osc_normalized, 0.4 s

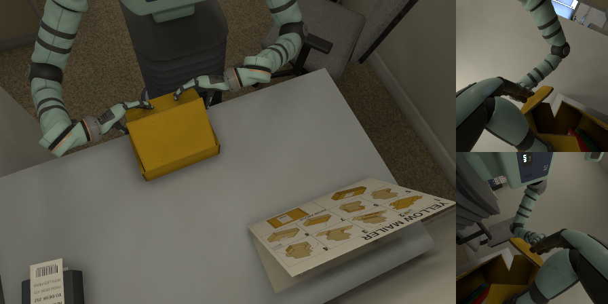R 387 -215 954, 8 64 -76, -36 73 58, 79, tips 14 -6 104, 17 81 106, 4 90 106. L 378 -59 954, 15 -63 -76, 29 77 -57, 81, tips 12 11 103, 18 -90 104, 3 -90 105. Base. Camera 844 -183 1760, -33 19 -93, 36 93 6

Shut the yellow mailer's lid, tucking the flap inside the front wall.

[0.000, 0.000, 0.000, 0.000, 0.000, 0.000, -0.88, -0.006, 0.000, -0.003, 0.003, 0.004, 0.001, 0.000, 0.000, 0.000, 0.000, 0.000, 0.000, 0.000, 0.000, 0.000, -1.00, 0.000, 0.000, 0.000, 0.000, 0.000, 0.000, 0.000, 0.000, 0.000, 0.000, 0.000, 0.000]
